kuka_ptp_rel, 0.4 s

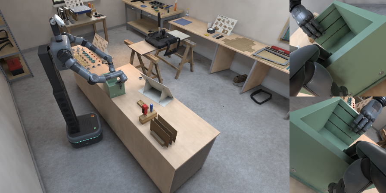R joints 36 31 -44 65 85 -68 -80, 550 -141 121, -1 0 -100, -12 99 0, 29, tips 17 24 123, 26 69 124, 6 70 124, -15 70 121. L joints 40 48 -69 86 94 -40 -56, 514 126 120, 0 0 -100, -12 99 0, 30, tips 17 -24 123, 26 -70 124, 6 -70 124, -15 -70 121. Torso joints 854. Base. Camera 249 -1783 1466, 26 69 -67, 94 -35 1

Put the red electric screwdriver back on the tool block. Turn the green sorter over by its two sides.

R: GRIP(21.0)
R: SET_thumb({thumb_x 0.3, thumb_y 5.1, thumb_z 0.2})
R: SET_index({index_x -0.1, index_y -4.3, index_z 0.0})
R: SET_middle({middle_x 0.0, middle_y -5.5, middle_z 0.3})
R: SET_ring({ring_x 1.5, ring_y -5.9, ring_z 0.0})
L: GRIP(20.4)
L: SET_thumb({thumb_x -0.1, thumb_y -5.8, thumb_z 0.7})
L: SET_index({index_x 0.2, index_y 4.4, index_z 0.0})
L: SET_middle({middle_x 0.0, middle_y 4.3, middle_z 0.0})
L: SET_ring({ring_x 0.5, ring_y 5.5, ring_z -0.1})
